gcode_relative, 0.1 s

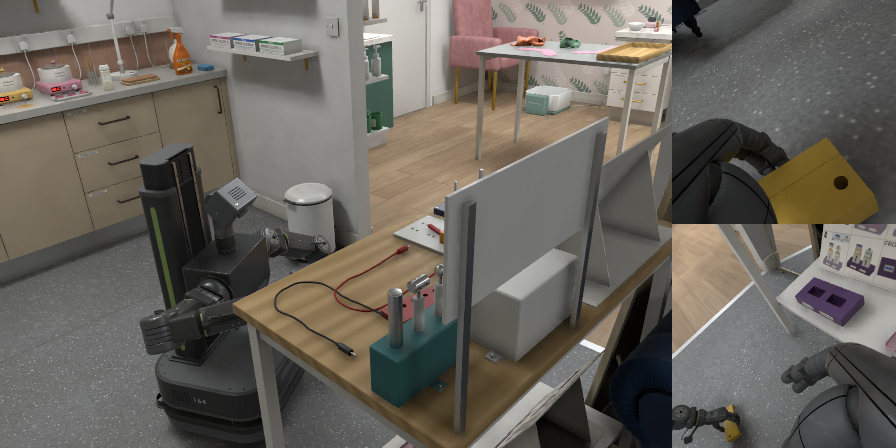R 416 -182 599, -40 77 -49, 87 16 -46, 81, tips 13 -9 104, 20 87 105, 5 87 105, -8 34 55, -18 33 50. L 374 303 26, -17 -20 -97, -72 69 -1, 50, tips 13 -6 105, 20 -69 105, 5 -68 105, -8 -34 48, -18 -34 44. Base. Camera 958 -1411 1495, -31 85 -43, 95 32 -6

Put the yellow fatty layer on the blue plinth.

T1 G91 G1 X-0.2 Y0.0 Z8.5
T2 G91 G1 X0.2 Y-0.4 Z8.8 A0.0 B0.0 C0.0 S35.2
